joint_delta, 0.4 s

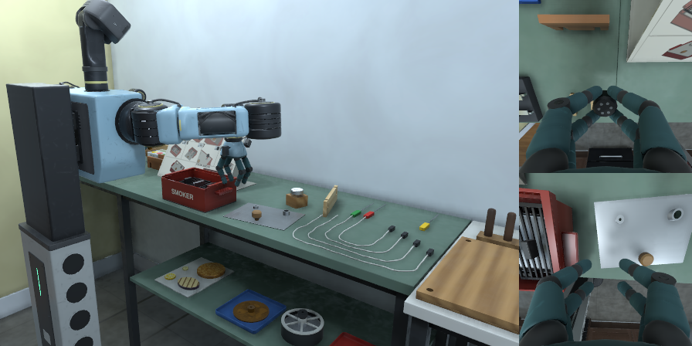R joints 94 51 -96 117 -89 87 -32, 417 -169 120, 1 -1 -100, 14 -99 1, 36, tips 18 -26 131, 19 26 131, -19 25 131, -19 -26 131. L joints 110 77 -113 87 -85 87 -78, 464 476 134, 0 0 -100, 5 -100 0, 6, tips 19 10 130, 19 -12 130, -19 -14 130, -19 13 131. Torso joints 710. Base. Camera -508 -1123 502, 71 65 -26, 67 -74 1

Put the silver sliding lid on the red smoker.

R478653474500469470313501t500499500i500500500m500500500r500500500 L502499501499500503500494t499495498i500510496m500508497r500490496 T498 B500500500
